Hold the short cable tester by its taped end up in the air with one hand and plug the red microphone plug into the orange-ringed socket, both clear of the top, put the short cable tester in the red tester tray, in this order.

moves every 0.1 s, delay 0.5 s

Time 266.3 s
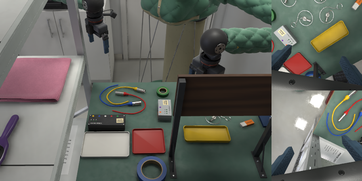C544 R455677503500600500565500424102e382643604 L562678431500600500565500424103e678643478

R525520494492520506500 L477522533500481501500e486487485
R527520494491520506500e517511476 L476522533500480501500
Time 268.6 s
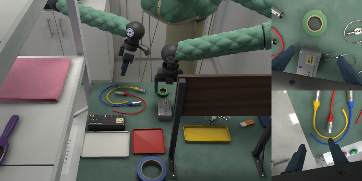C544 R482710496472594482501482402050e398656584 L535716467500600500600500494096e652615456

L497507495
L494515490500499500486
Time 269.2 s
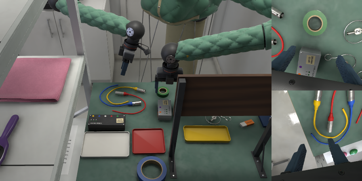C544 R482709496471594482501482402050e398656584 L534716467500600500600500494084e652615456

L500511499e481494493
L501507500500500500497e483493494
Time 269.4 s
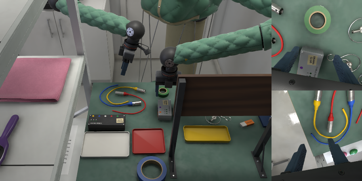C544 R482709496471594482501482402050e398656584 L533721464500600500600500495079e648613454

Le485493495
hold
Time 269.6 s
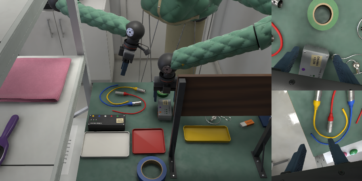C544 R481710496472594482501482402050e398656584 L531726461500600500600500495079e640606451

L500498502
hold
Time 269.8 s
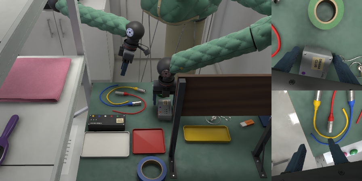C544 R481710496472594482501482402050e398656584 L531729460500600500600500495079e637605449

hold
L500498501500500500460
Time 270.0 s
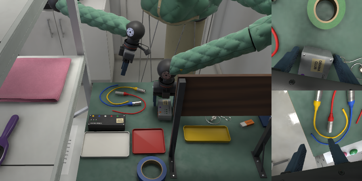C544 R482710496471594482501482402050e398656584 L531731460500600500600500495077e635604449

L500498501500500500460
L500498502500500500460
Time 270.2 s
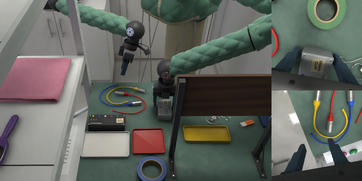C544 R481709496471594482501482402050e398656584 L531731460500600500600500495076e634603448

L501498502500500500490
L501498502500500500490
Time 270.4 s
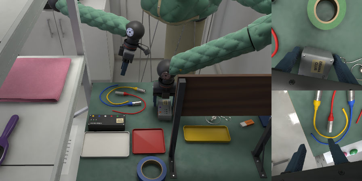C544 R481710496472594482501482402050e398656584 L531731460500600500600500495076e633603448

L501498501500500500490
hold
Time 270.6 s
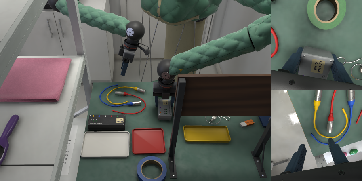C544 R482710496472594482501482402050e398656584 L531731460500600500600500495060e633603448

hold
hold
hold
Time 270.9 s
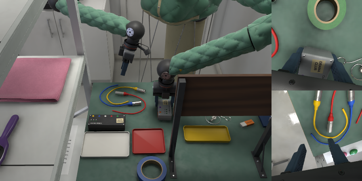C544 R481710496472594482501482402050e398656584 L531731460500600500600500495060e633603448

L500489502
L500479501
L502470499500502500500
R501498500500500501500 L504466495501504500500e520504509
R503499492503503505500e513485478 L507465488504510501500e529512513
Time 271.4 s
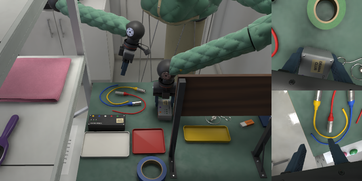C544 R481710496472594482501482402050e398656584 L531731460500600500600500495060e634603448

R506500482507507509500e525468459 L509466481506516502500e530518514
R510500472510511513500e540455444 L513468474508520502500e528522514
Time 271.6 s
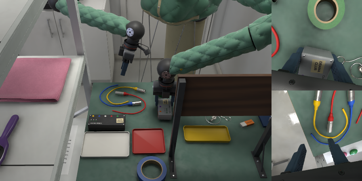C544 R481710496472594482501482402050e398656584 L531729460500600501600500495060e634603449

R511501468511513515500e550450440 L515469472509522502500
R510504472509512514500e552453447 L514474475508521502500
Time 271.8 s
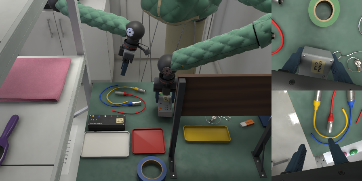C544 R481710496471594482501482402050e398656584 L531723459500600501600500493060e639603450

R507507477508510512500e552462455 L510477481507517502500
R503509487505506508500e538484471 L505485491504510501500
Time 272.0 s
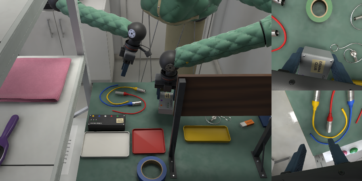C544 R482710494467593486499484401050e399654581 L533715456499600505599502485060e646606454

R501510494502504504500e523501484 L501492499
R500508499
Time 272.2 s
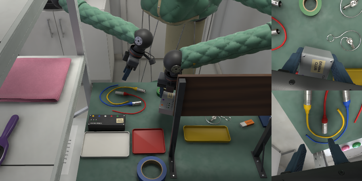C544 R485710488457590496492492401050e407644569 L535709450498599511595505471060e654613458

R501502500500500500500 L501497502
L501497501
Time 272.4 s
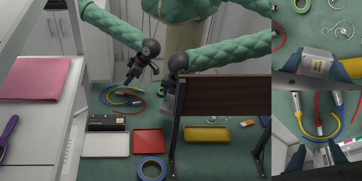C544 R486712481448585506484497401050e418634558 L538705445499598518590509457060e658619460

hold
L501498502499500500500
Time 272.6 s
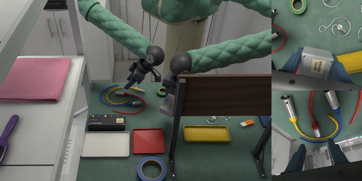C544 R487714478444582511480500402050e426628552 L539702443499598520587511452060e659619460

R500498502 L501498502
hold
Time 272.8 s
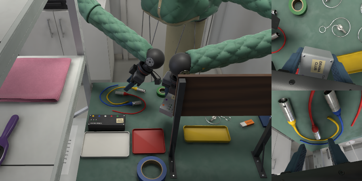C544 R487716478444582512479500402050e427629551 L538702443499598520587510452060e659620461

hold
R500498502
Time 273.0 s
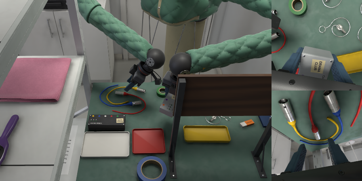C544 R487716478444582512479500402050e428629551 L539702443499598520587510452060e659620461

hold
hold
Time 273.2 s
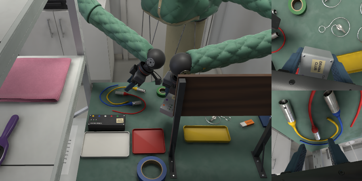C544 R487716478444582512479500402050e428629550 L539702443499598520587510452060e659620461

hold
R496507503500500500488
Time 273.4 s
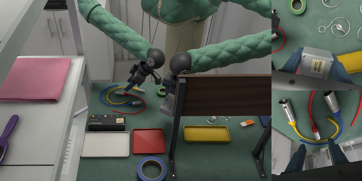C544 R487716478444582512479500402050e428629551 L539702443499598519587510452060e659620461

R492515504500500500484
R489522505
R488523504
R490520504
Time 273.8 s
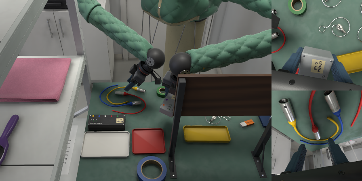C544 R487716478444582512479500402050e427629551 L539702443499598519587510452060e659620461

R494514503
R497511503
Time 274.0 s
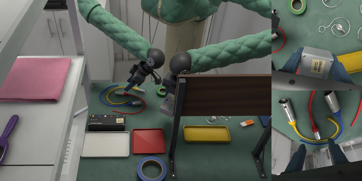C544 R487717478444582512479500402050e427630551 L539702443499598519587510452060e659620461

R498508502500499500497
R499504502
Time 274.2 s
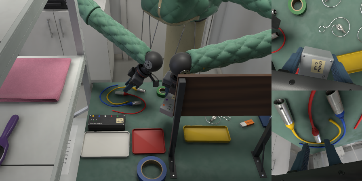C544 R485722479444582512479500402034e426632552 L539702443499598519587510452060e659620461

hold
hold
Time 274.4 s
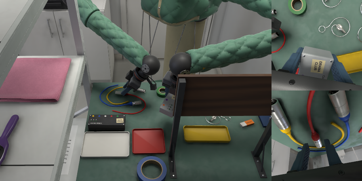C544 R482726479444582512479500402034e426634552 L539702443499598519587510452060e659620461

R500498501500500500469
hold
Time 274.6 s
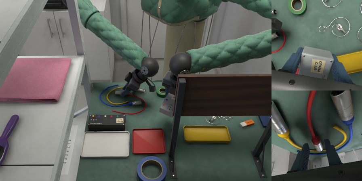C544 R481729480444582512479500402034e425636553 L539702443499598519587510452060e659621461

hold
hold
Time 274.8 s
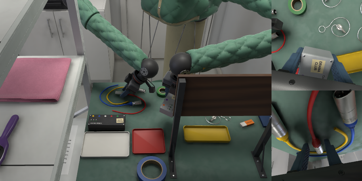C544 R481730480444582512480500402032e425636553 L539702443499598519587510452060e659621461

hold
hold
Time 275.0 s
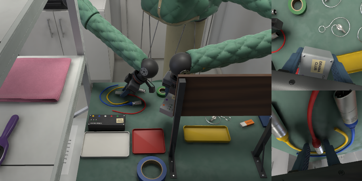C544 R481731480444582512480500402031e425636553 L539702443499598519587510452060e659620461

hold
hold
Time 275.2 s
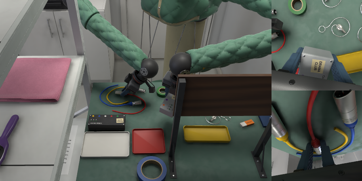C544 R481730480444582512480501402018e425636553 L539702443499598519587510452060e659620461

R501498501
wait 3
R500490501
R500480501
R501471502499500500500 L500497502
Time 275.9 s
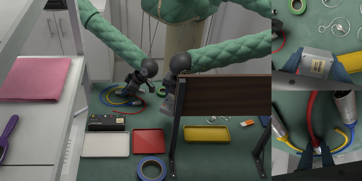C544 R481730480444582512480501402018e425636553 L539702443499598519587510452060e659620461

R503467503499498500500 L499496503501502500500
R506466503497493500500 L496493507503506499500
R512466503495487499500 L492490511505511499500
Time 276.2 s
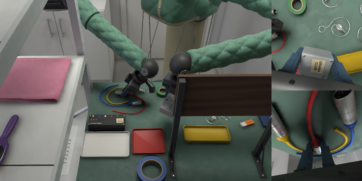C544 R481730480444582512480501402018e426636553 L539702443499598519587510452060e659621461

R517467505492480498500 L487486515507517498500
R523468506490474498500e491478507 L483483517510522498500
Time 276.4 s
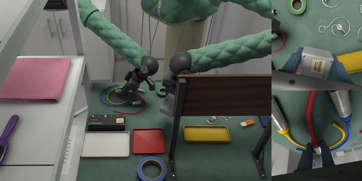C544 R481725480444582512480500402018e425634553 L539702443499598519587510452060e659621461

R527468507489471498500 L480481519511525498500
R528469507489471497500 L480481520512525498500
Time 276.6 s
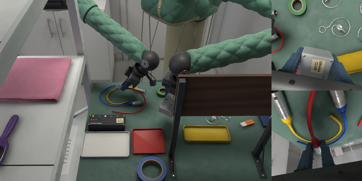C544 R482719480444582509482499402018e424630553 L538702444500598521586510450060e659619460

R530468507488470497500 L481481520512525498500
R531468507488470497500 L482481519512525498500
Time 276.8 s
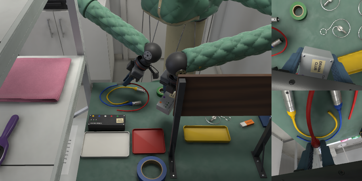C544 R485712480444583500493495400018e422624554 L536700446503597525581512443060e655613458

R532466508488469497500 L481480519512526498500e446482487
R532467509488470497500 L481481519512525497500
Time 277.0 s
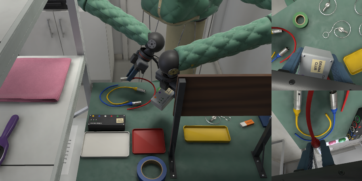C544 R490706481447583482513487402018e420619556 L532697449510595531571515431060e646602454

R531467509488470497500 L482481518511525497500
R531468509489471498500 L482481517511524498500
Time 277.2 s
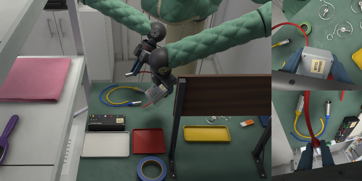C544 R496699483454582465533479408018e417613558 L528694453517591536558521421060e636593451

R530469510489472498500 L483482516511523498500
R528471509490475497500 L485483514510521498500
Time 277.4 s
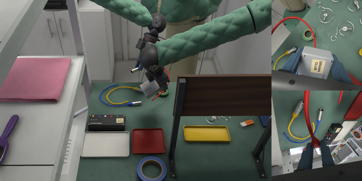C544 R502693484465579449552471420018e415608561 L524690457526588540542527414060e626588449

R523477508492479497500 L488487511508517498500e459488499
R517482506494484498500 L491489509506513499500e462483503
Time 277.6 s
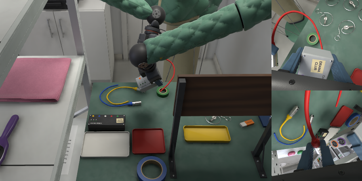C544 R509686486479574437567464435018e411604565 L520687461535584542527534410060e616584447

R510490504496491499500 L495493506503507499500e473487503
L499496503501502500500
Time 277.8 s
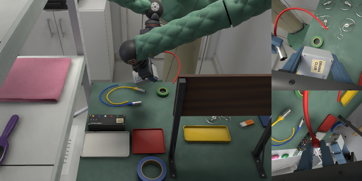C544 R515680487494569428578458453018e408601568 L516683464544580542512541409060e607581445

hold
hold
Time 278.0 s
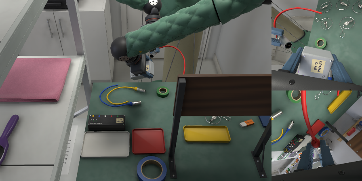C544 R520674489508564424584454470018e405600572 L513680466551576540499547412060e599579445

hold
L499498502
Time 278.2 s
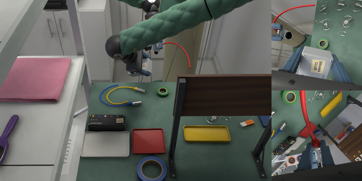C544 R523671490516561423586453481018e403599574 L511679468555574539492550414060e592574446

hold
L499498503
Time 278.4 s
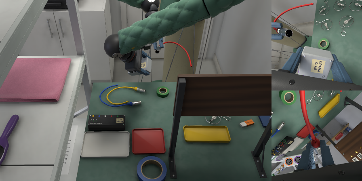C544 R524671490517561422586452482018e403600575 L511678468555574539492551414060e590573446

R500498502
hold
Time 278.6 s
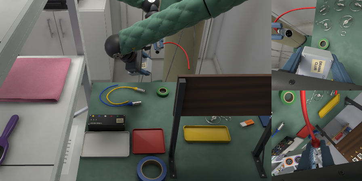C544 R524671490517561422586452482018e403600575 L511679468555574539492551414060e591573446

hold
hold
